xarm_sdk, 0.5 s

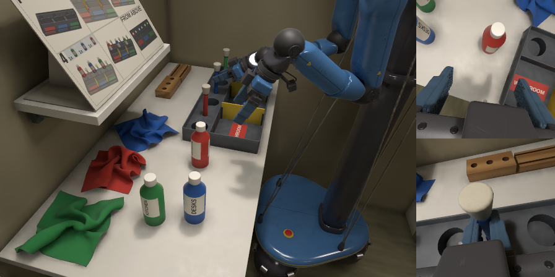R 511 -74 112, 85 0 -53, 0 -100 0, 17. L 358 336 234, 46 8 -88, 17 -99 0, 94. Base. Camera 275 1080 704, 18 -77 -62, -97 -25 3
right.set_servo_cartesian([511.2, -73.6, 112.3, -179.8, -57.7, -0.4])
right.set_gripper_position(150)
left.set_servo_cartesian([357.7, 335.8, 234.2, -179.9, -27.9, 9.8])
left.set_gripper_position(850)
base.move(0.0, 0.0, 0.0)

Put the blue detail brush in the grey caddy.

right.set_servo_cartesian([511.3, -73.5, 101.4, -179.7, -57.7, -0.4])
right.set_gripper_position(0)
left.set_servo_cartesian([357.9, 335.8, 234.1, -179.9, -27.8, 9.8])
base.move(0.1, 0.1, 0.0)
